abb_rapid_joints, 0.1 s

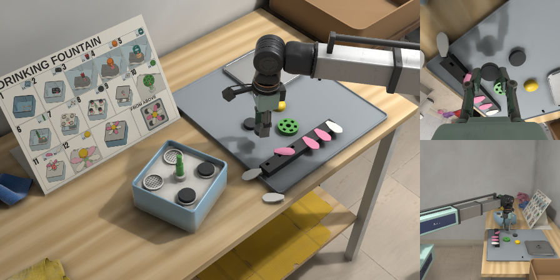R joints 50 91 149 149 0 -91 -20, 542 -578 73, 0 0 -100, -49 -87 0, 36. Torso joints 596. Base. Camera 1320 125 1109, -45 -52 -72, -76 65 0
MoveAbsJ [49.6,91.1,148.9,149.0,0.0,-90.9,-20.2], vmax, fine, tool0;
g_MoveTo 36.1;
Set_torso [595.7];
Set_base [0.0,0.0,0.0];

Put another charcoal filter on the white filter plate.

MoveAbsJ [47.0,93.5,175.3,175.4,0.0,-93.2,-18.9], vmax, fine, tool0;
g_MoveTo 26.8;
Set_base [0.1,0.0,0.0];
